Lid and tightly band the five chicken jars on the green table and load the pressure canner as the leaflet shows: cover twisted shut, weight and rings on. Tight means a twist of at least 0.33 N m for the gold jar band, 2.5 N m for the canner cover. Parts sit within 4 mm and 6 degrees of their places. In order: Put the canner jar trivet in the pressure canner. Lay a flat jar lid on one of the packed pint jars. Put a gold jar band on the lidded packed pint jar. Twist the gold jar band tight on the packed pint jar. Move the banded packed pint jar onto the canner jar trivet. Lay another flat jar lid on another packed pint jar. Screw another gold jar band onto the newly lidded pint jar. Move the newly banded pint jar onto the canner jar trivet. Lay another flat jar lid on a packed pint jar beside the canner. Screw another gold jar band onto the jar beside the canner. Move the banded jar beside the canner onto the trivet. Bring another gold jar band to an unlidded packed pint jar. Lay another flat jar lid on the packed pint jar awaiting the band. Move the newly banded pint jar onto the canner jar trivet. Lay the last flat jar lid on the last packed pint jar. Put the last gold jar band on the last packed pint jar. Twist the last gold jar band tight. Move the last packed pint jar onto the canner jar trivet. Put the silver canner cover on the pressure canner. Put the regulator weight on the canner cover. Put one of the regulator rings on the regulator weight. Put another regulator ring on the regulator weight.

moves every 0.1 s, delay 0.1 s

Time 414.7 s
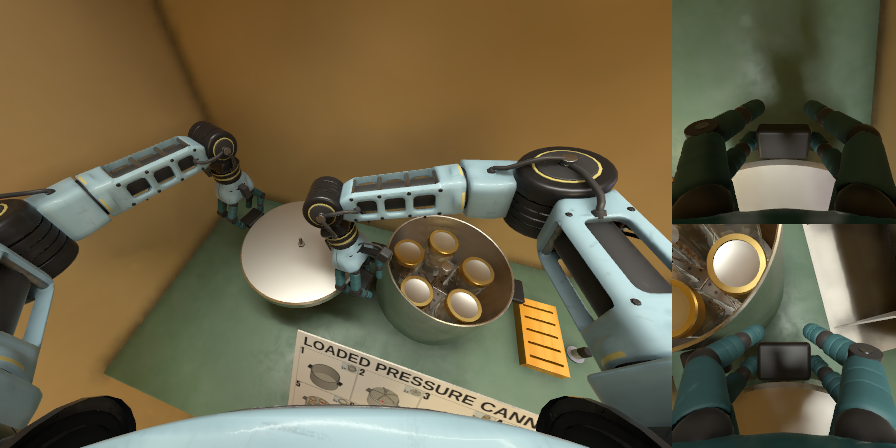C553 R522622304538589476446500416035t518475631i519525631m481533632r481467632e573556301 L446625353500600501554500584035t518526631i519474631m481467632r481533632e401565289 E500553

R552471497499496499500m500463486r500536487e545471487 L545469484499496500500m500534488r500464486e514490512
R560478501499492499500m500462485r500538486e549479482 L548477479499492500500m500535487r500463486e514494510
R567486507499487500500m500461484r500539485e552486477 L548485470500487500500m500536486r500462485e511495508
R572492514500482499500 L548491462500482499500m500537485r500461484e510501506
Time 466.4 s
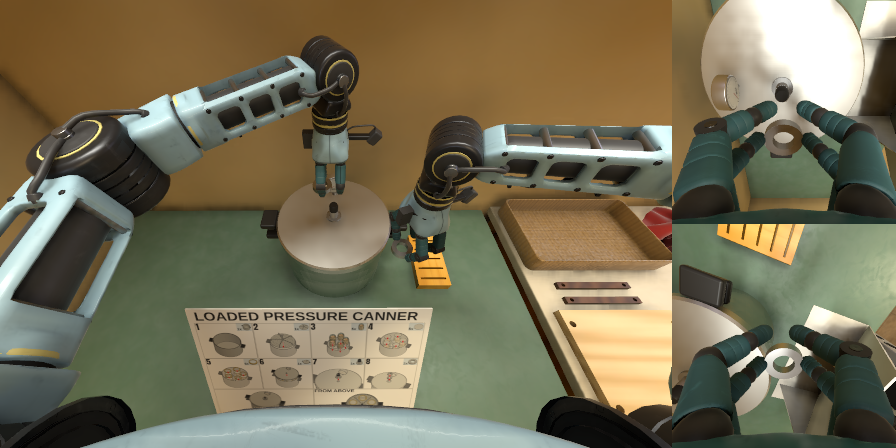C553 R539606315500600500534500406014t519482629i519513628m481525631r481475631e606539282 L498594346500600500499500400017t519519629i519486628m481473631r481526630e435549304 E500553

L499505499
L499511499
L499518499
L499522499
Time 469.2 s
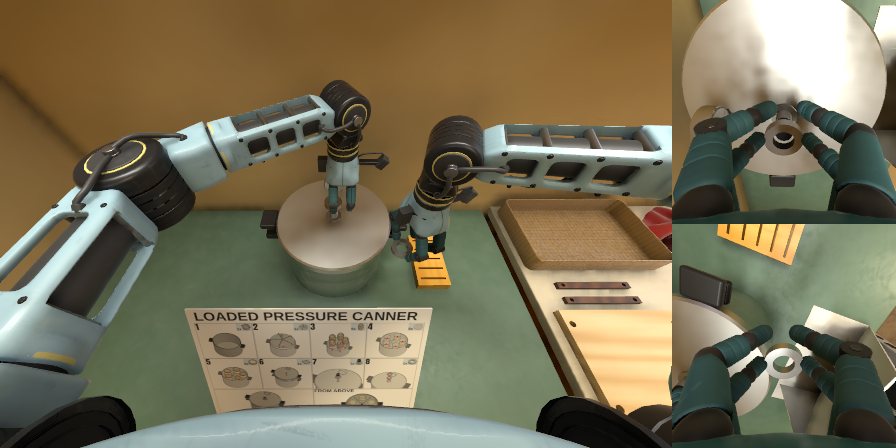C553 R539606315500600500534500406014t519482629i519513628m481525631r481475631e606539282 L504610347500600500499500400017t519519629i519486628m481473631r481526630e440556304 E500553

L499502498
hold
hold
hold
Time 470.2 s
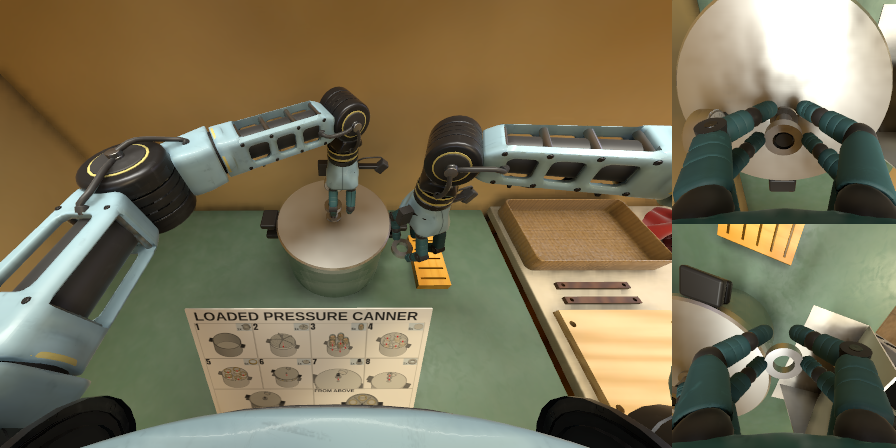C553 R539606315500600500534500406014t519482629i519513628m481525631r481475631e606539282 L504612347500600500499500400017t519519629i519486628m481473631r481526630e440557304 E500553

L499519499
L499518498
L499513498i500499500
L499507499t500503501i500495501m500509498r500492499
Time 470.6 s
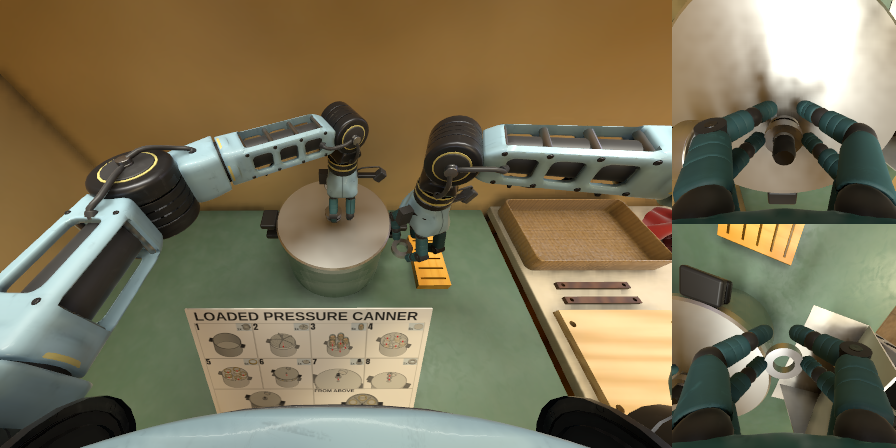C553 R539606315500600500534500406014t519482629i519513628m481525631r481475631e606539282 L504618347500600500499500400017t519519629i519486628m481473631r481526630e441560304 E500553

Lt500509502i500487503m500501500r500501500
Lt500513502i500483503m500495501r500505501
Li500486502m500494500r500506500
Lm500494500r500506500
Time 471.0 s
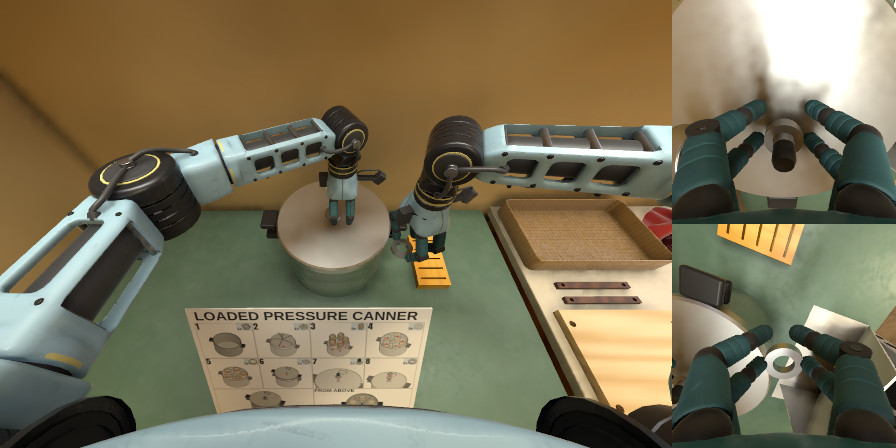C553 R539606315500600500534500406014t519482629i519513628m481525631r481475631e606539282 L504619347500600500499500400043t519531631i519472631m481470631r481530631e441560304 E500553

Li500496500m500497500r500503500
hold
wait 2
L498490498
L497479497
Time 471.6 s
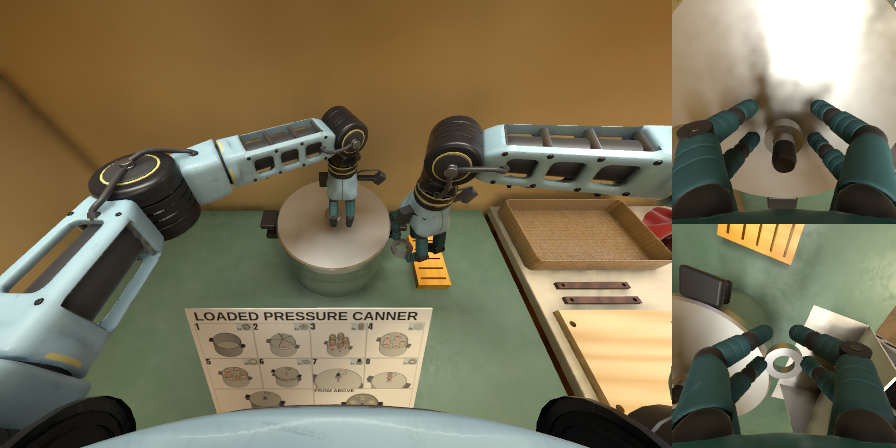C553 R539606315500600500534500406014t519482629i519513628m481525631r481475631e606539282 L504618347500600500499500400048t519532631i519468631m481467631r481533631e440560304 E500553

L489466491
R498499499 L479460482
R493496503 L462466471
R486492508 L449480461
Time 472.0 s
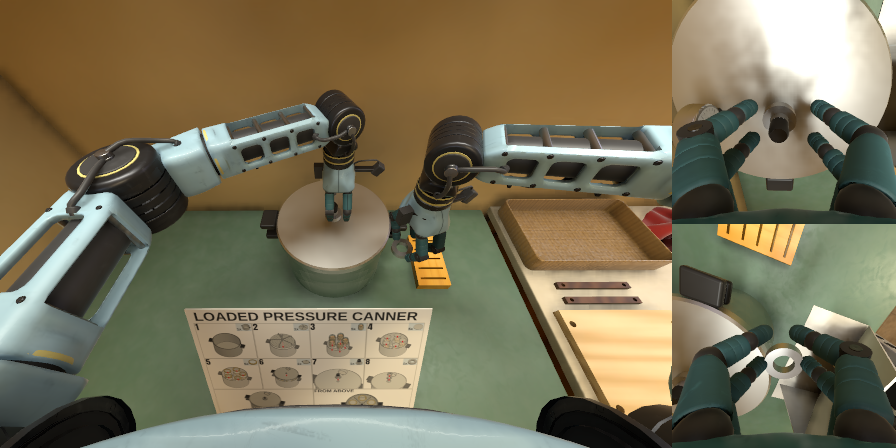C553 R538606315500600500534500406014t519482629i519513628m481525631r481475631e606539282 L500608343500600501499501400048t519532631i519468631m481467631r481533631e431555303 E500553

R474487517 L439497454
R463483525 L436510452
R453483533 L436518452
R447486538 L441520454
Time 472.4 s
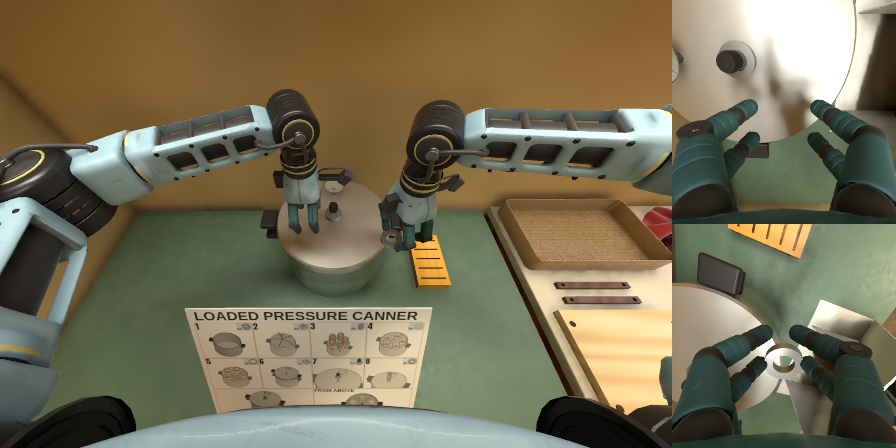C553 R528601324501600500534499406014t519482629i519513628m481525631r481475631e596537290 L477608327501600502499502400048t519532631i519468631m481467631r481533631e407556295 E500553

R444493540 L453517462
R443500540 L467513472
R447508538 L482507484
R453512534 L492503492
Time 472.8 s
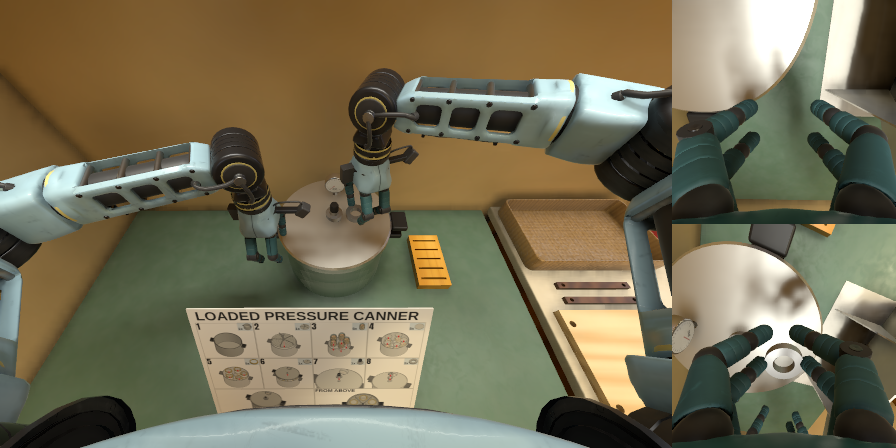C553 R509600338501600499534498406014t519482629i519513628m481525631r481475631e574538300 L464613317500600501499501400048t519532631i519468631m481467631r481533631e395558285 E500553

R465512526
R477510517
R488506508
hold
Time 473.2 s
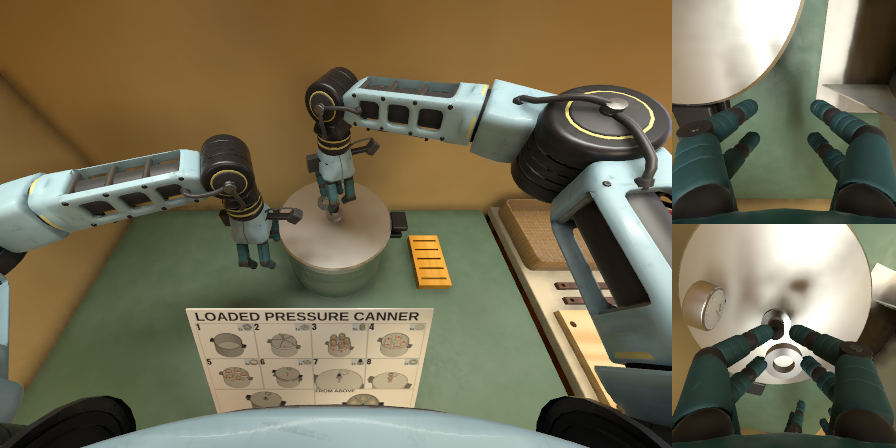C553 R499604345501600499534499406014t519482629i519513628m481525631r481475631e561542302 L464613316500600500499500400048t519532631i519468631m481467631r481533631e394558285 E500553

hold
hold
L501500499
hold
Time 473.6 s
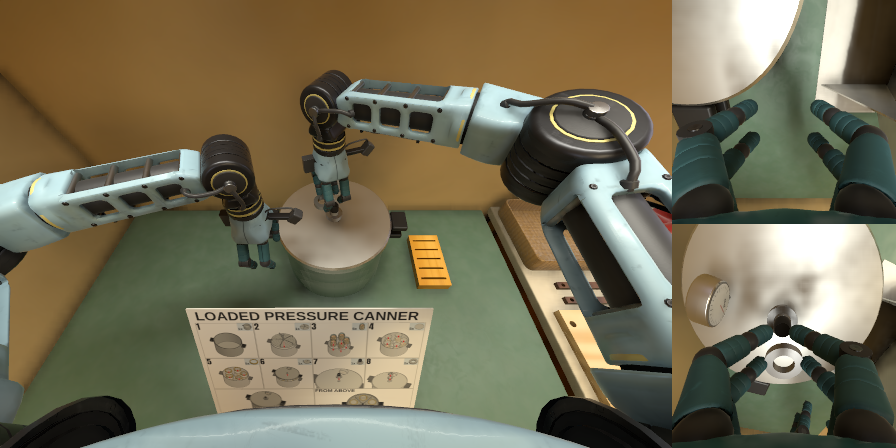C553 R498604346500600500534500406014t519482629i519513628m481525631r481475631e561542302 L464613316500600500499500400048t519532631i519468631m481467631r481533631e394558285 E500553

R502499499 L502500499
R503499499
L502500499
hold
hold
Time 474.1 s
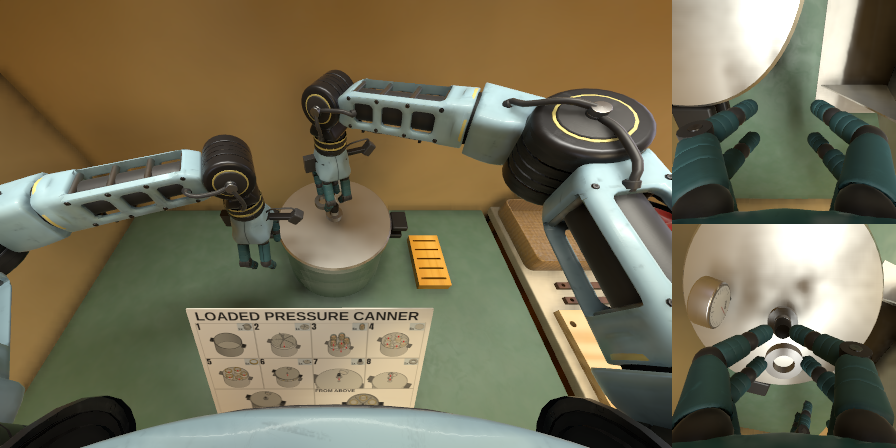C553 R499604346500600500534500406014t519482629i519513628m481525631r481475631e562542302 L464613316500600500499500400048t519532631i519468631m481467631r481533631e394558285 E500553

hold
R505499501
R510499503
R515502505
R517506505
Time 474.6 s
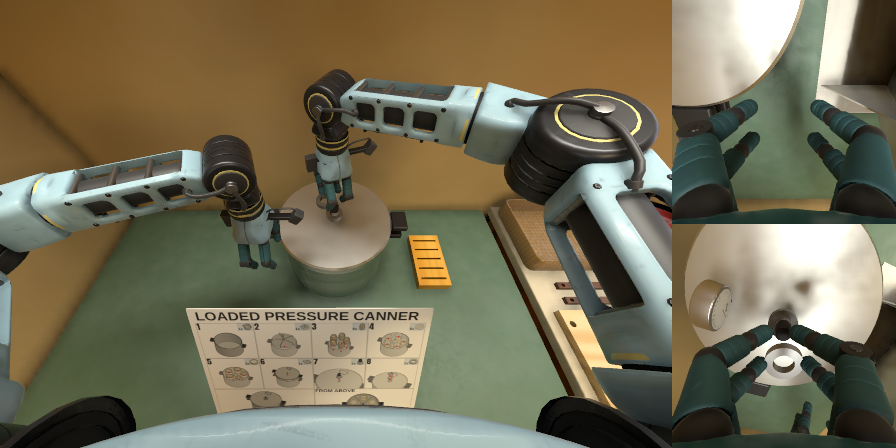C553 R501604347500600500534500406014t519482629i519513628m481525631r481475631e563542302 L464613316500600500499500400048t519532631i519468631m481467631r481533631e394558285 E500553

R513511503
R508513501
R504512499
R502510499
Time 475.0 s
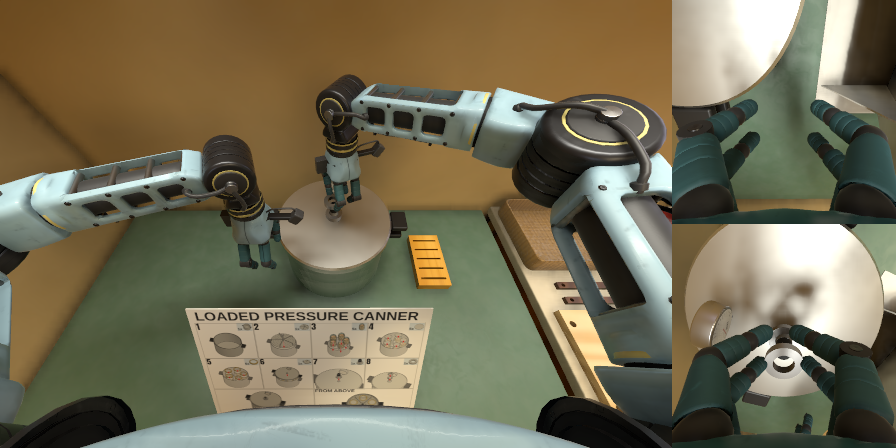C553 R504608348500600500534500406014t519482629i519513628m481525631r481475631e565544302 L464613316500600500499500400048t519532631i519468631m481467631r481533631e394558285 E500553

hold
hold
hold
hold
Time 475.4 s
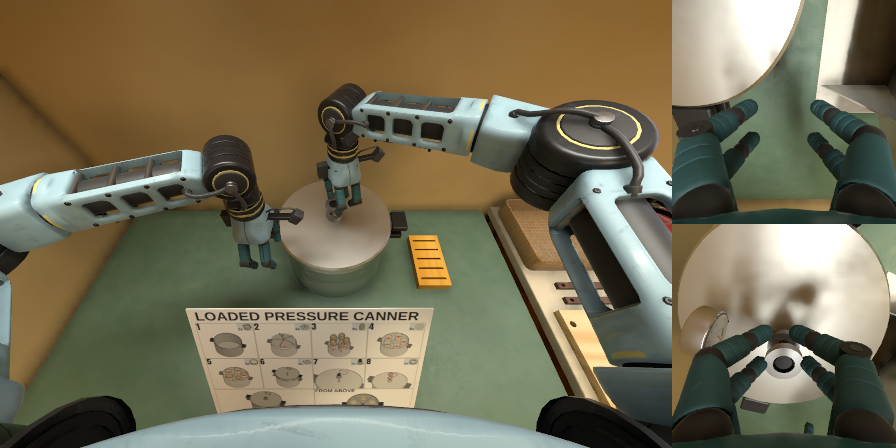C553 R504610348500600500534500406014t519482629i519513628m481525631r481475631e565545302 L464613316500600500499500400048t519532631i519468631m481467631r481533631e394558285 E500553

R500502499
R500506499
R501511499
R501514498
R501513498
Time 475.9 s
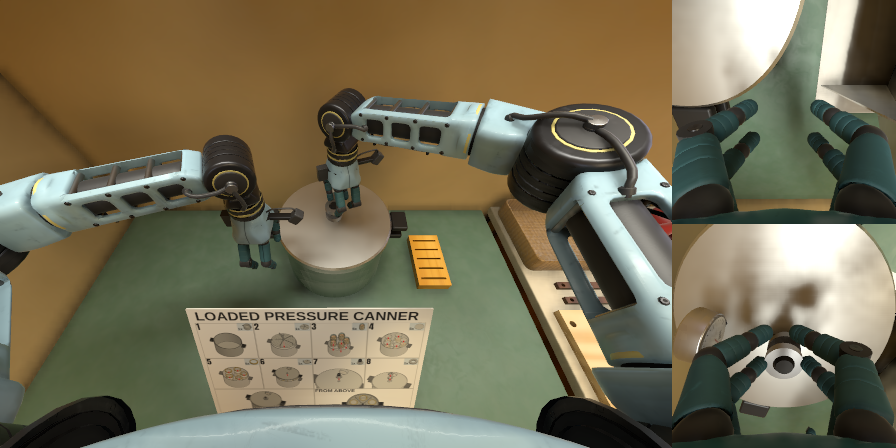C553 R504614348500600500534500406014t519482629i519513628m481525631r481475631e565546302 L464613316500600500499500400048t519532631i519468631m481467631r481533631e394558285 E500553

R501509498t500499500i500501500
R501504499t500496501i500505501m500492498r500508498
Rt500490502i500513503m500501500r500499500
Rt500487502i500518503m500507501r500494501
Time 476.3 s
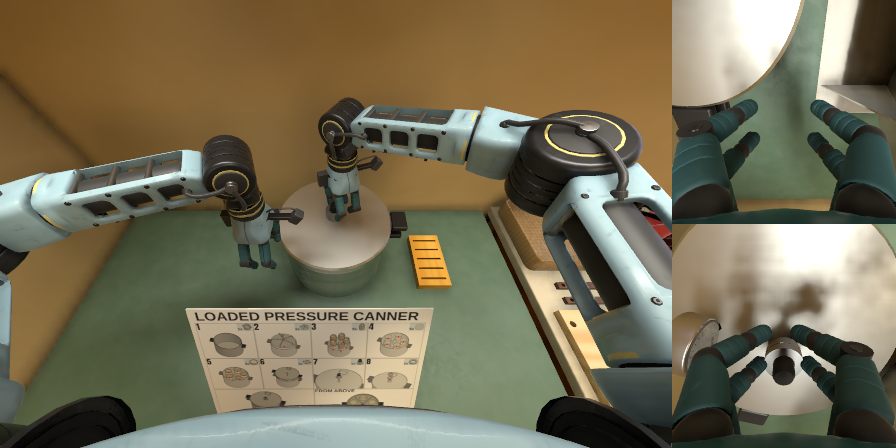C553 R504616348500600500534500406028t519476630i519520630m481526631r481473631e565547303 L464613316500600500499500400048t519532631i519468631m481467631r481533631e394558285 E500553

Rt500489501i500516502m500508500r500493500
Rm500507500r500493500
Rm500503500r500497500
Ri500502500
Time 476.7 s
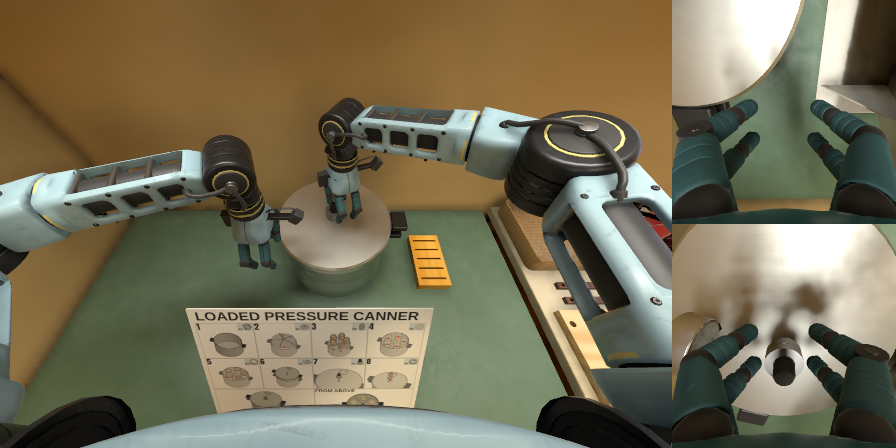C553 R504616348500600500534500406049t519467631i519532631m481533631r481467631e565548303 L464613316500600500499500400048t519532631i519468631m481467631r481533631e394558285 E500553

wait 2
R501493498
R503484497
R510472493e511482497
R518464488
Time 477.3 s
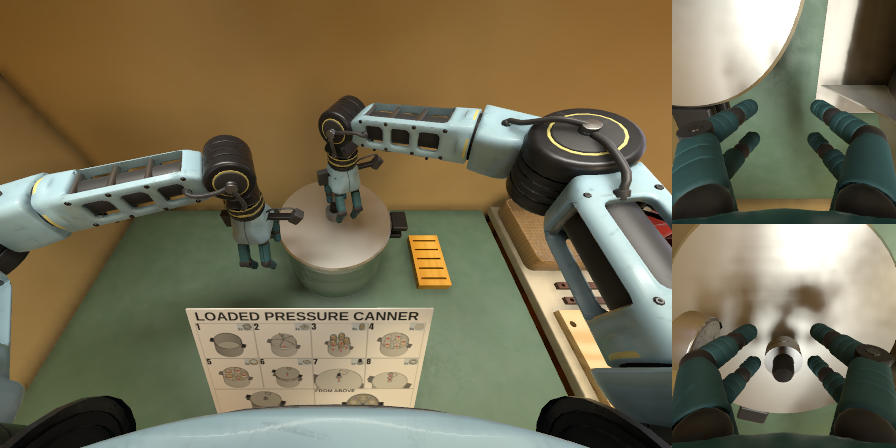C553 R505612347500600500534500406049t519467631i519532631m481533631r481467631e567545302 L464613316500600500499500400048t519532631i519468631m481467631r481533631e394558285 E500553

R530460480
R540460474
R546464471
R546470472
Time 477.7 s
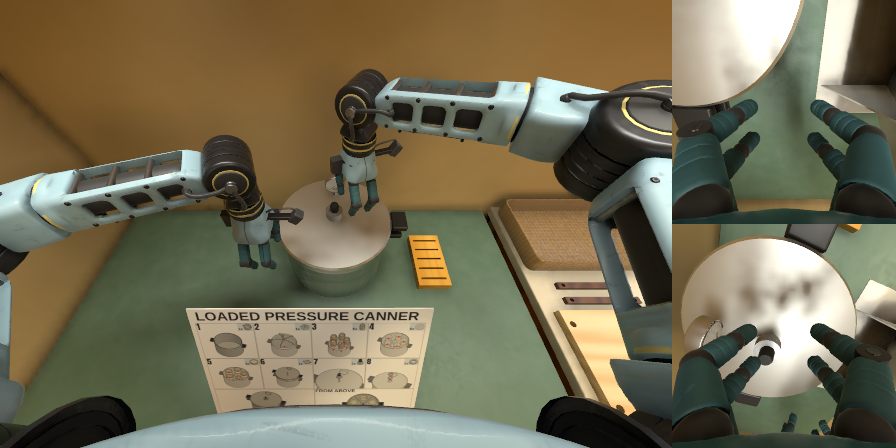C553 R515600341500600501534501406049t519467631i519532631m481533631r481467631e581536297 L464613316500600500499500400048t519532631i519468631m481467631r481533631e394558285 E500553

R537478476
R526485483
R514492490
hold
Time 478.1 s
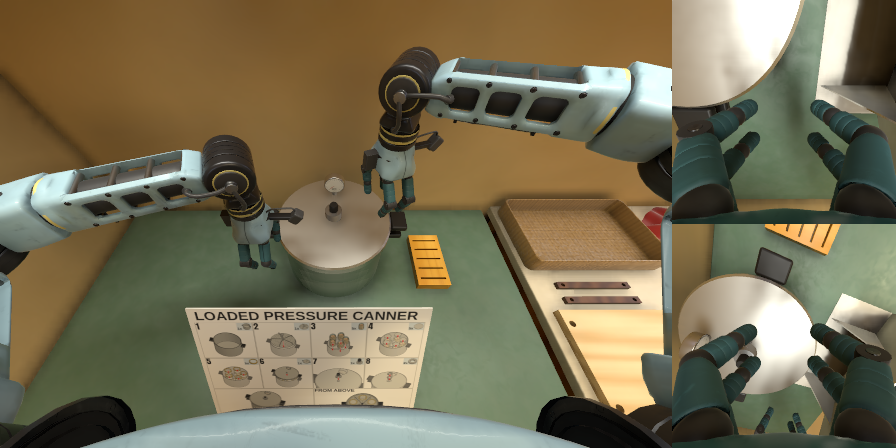C553 R527593334500600501534501406049t519467631i519532631m481533631r481467631e591534292 L464613316500600500499500400048t519532631i519468631m481467631r481533631e394558285 E500553

hold
hold
hold
hold
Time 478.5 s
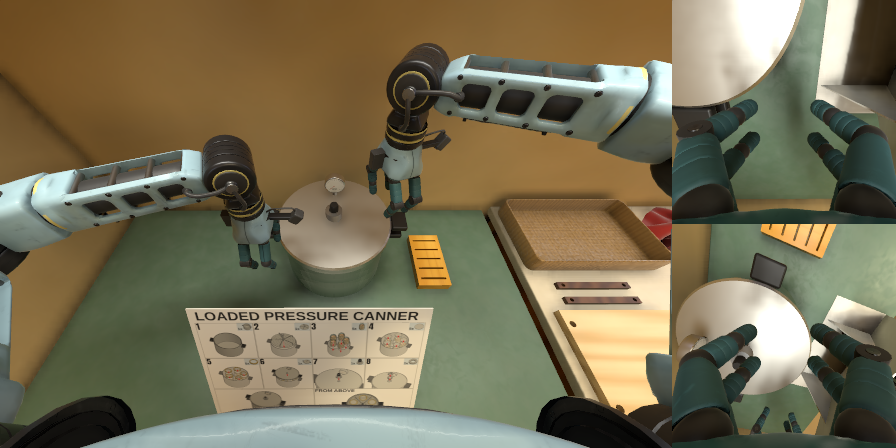C553 R527592333500600500534500406049t519467631i519532631m481533631r481467631e592534292 L464613316500600500499500400048t519532631i519468631m481467631r481533631e394558285 E500553

hold
R500500498
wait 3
Rt500488500i500512500m500512500r500488500 L495492498t500512500i500488500m500489500r500511500
Rt500480500i500521500m500521500r500480500 L487483498t500521500i500479500m500480500r500520500
Rt500482500m500519500 L474468499
L463457499
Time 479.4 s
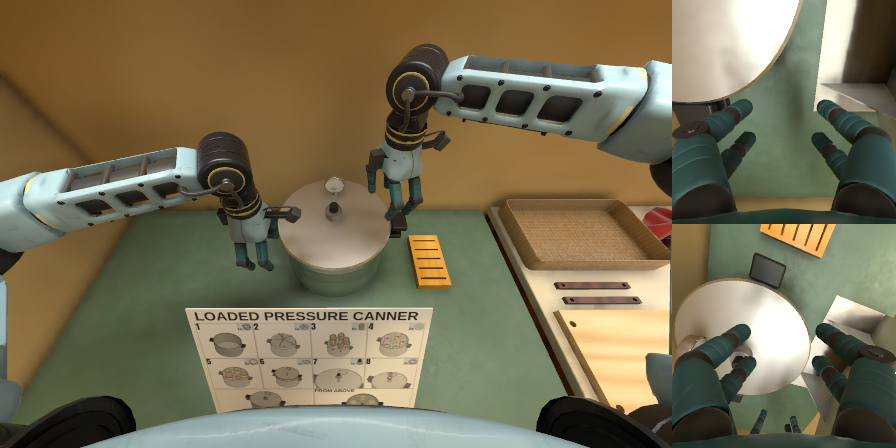C553 R527592333500600500534500406082t519450631i519548632m481548632r481452631e592534292 L460608316500600500499500400082t519550632i519452631m481452632r481548631e391556282 E500553

L453452499
L449454499
L456464499
Rr500499500 L467476499
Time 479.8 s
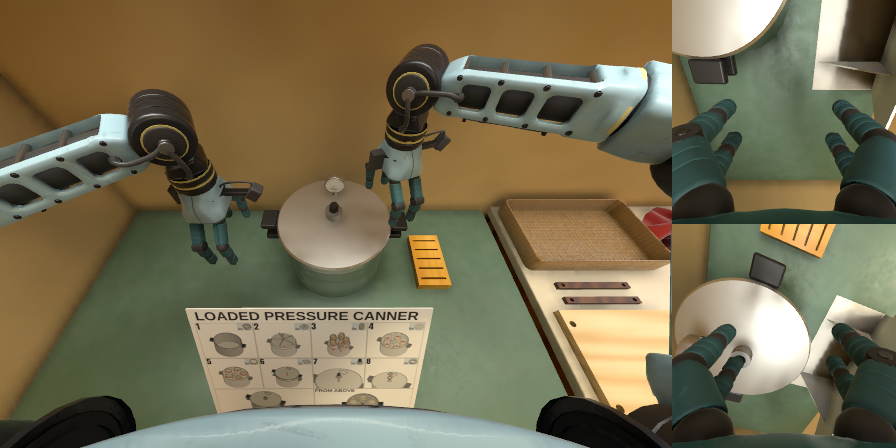C553 R527592333500600500534500406090t519447631i519553631m481553631r481448631e592534292 L444593316501600500499501400090t519553631i519447631m481447631r481553631e383551272 E500553

L481487499
hold
hold
hold
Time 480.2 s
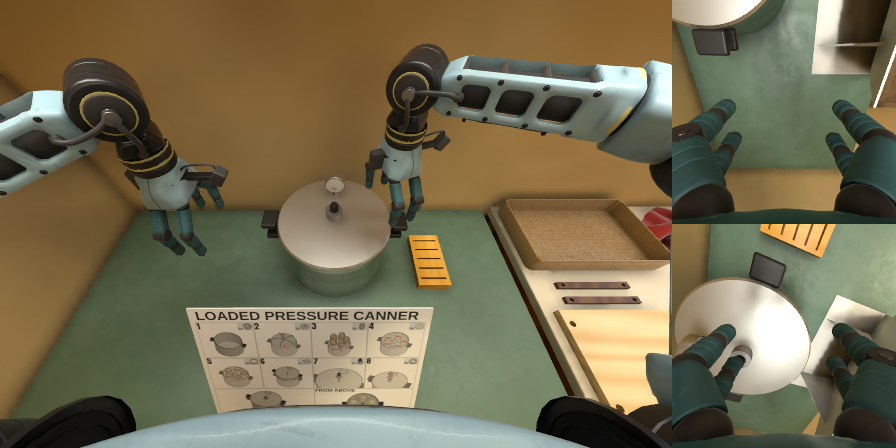C553 R527592333500600500534500406090t519447631i519553631m481553631r481447631e592534292 L439590316500600500499500400090t519553631i519447631m481447631r481553631e381551269 E500553

hold
hold
hold
hold
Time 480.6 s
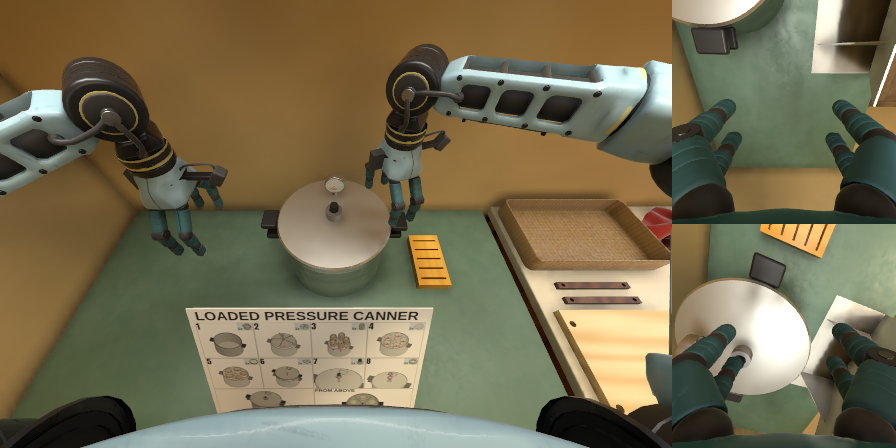C553 R527592333500600500534500406090t519447631i519553631m481553631r481447631e592534292 L439590316500600500499500400090t519553631i519447631m481447631r481553631e381551269 E500553

hold
hold
hold
hold
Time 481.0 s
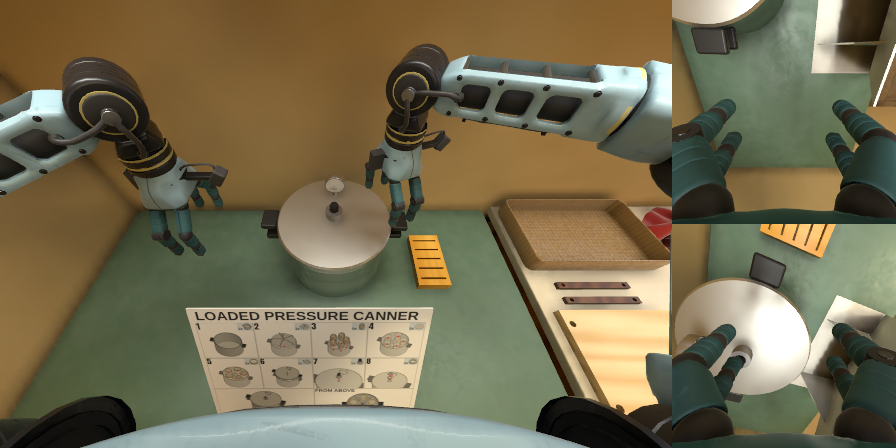C553 R527592333500600500534500406090t519447631i519553631m481553631r481447631e592534292 L439590316500600500499500400090t519553631i519447631m481447631r481553631e381551269 E500553

done
